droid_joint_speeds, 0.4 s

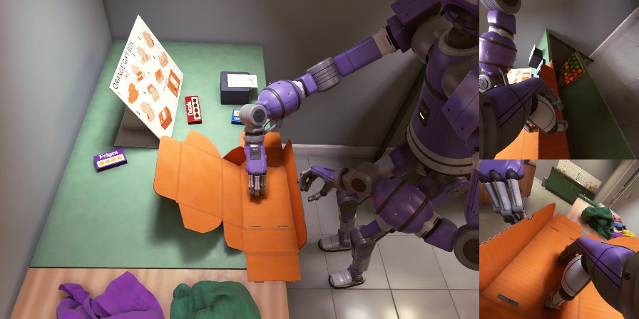R joints 67 8 -47 54 72 -70 -59, 518 29 817, -10 3 -99, 11 99 2, 81, tips 14 -2 124, 21 92 126, 3 95 124, -13 96 122. L joints 25 47 -39 126 35 -50 -37, 378 110 845, 46 10 -88, -18 98 2, 23, tips 15 -28 124, 21 -66 125, 4 -66 125, -13 -66 121. Torso joints 478. Base. Camera 729 719 1773, -13 -63 -77, -99 12 6

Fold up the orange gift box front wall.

[0.00, 0.00, 0.00, 0.00, 0.00, 0.00, 0.01, 0.19, 0.000, -0.013, -0.003, 0.000, 0.005, -0.003, 0.001, 0.002, -0.001, 0.000, 0.000, 0.000, 0.50, -0.17, -0.07, -0.49, 0.69, -0.28, -0.19, 0.75, 0.000, 0.000, 0.000, 0.000, 0.000, 0.000, 0.000, 0.000, 0.000, -0.001, -0.003, 0.001, 0.000, 0.000, 0.000, 0.000]
